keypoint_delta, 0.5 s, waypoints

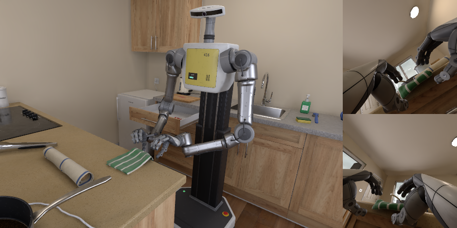R -140 474 1004, 20 33 -92, -29 -88 -38, 54, tips 13 16 134, 25 86 135, 7 86 135, -11 86 131. L -62 480 945, -57 47 -67, 29 88 38, 54, tips 13 -16 134, 24 -85 136, 7 -86 135, -11 -87 132. Base. Camera 1400, 1 28 96, 100 -4 0

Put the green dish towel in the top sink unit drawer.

R477506452501504501499495499t500500500i500499500r500499500 L469507462498496499501504503t500500500i500500500m500501500r500500500 B500500500
